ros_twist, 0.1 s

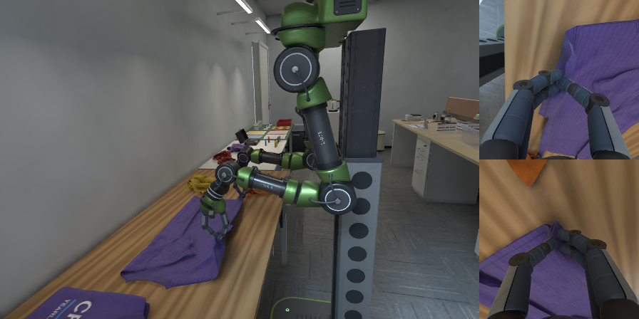R 398 -294 841, -10 0 -100, -90 43 8, 0, tips 0 -8 145, 12 6 147, -12 6 146. L 359 223 906, -8 0 -100, 98 20 -7, 0, tips 0 8 145, 12 -4 147, -12 -5 146. Base. Camera 53 1010 1411, 25 -93 -27, -97 -24 -6

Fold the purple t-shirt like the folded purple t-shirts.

right_twist: {linear: {x: 0.055, y: 0.006, z: 0.022}, angular: {x: 0.00, y: 0.06, z: 0.02}}
right_gripper: {position: 0.000}
right_thumb: {thumb_x: 0.000, thumb_y: 0.000, thumb_z: 0.000}
right_index: {index_x: 0.000, index_y: 0.000, index_z: 0.000}
right_middle: {middle_x: 0.000, middle_y: 0.000, middle_z: 0.000}
left_twist: {linear: {x: 0.137, y: -0.004, z: 0.033}, angular: {x: -0.01, y: 0.08, z: 0.04}}
left_gripper: {position: 0.000}
left_thumb: {thumb_x: 0.000, thumb_y: 0.000, thumb_z: 0.000}
left_index: {index_x: 0.000, index_y: 0.000, index_z: 0.000}
left_middle: {middle_x: 0.000, middle_y: 0.000, middle_z: 0.000}
cmd_vel: {linear: {x: 0.000, y: 0.000}, angular: {z: 0.00}}
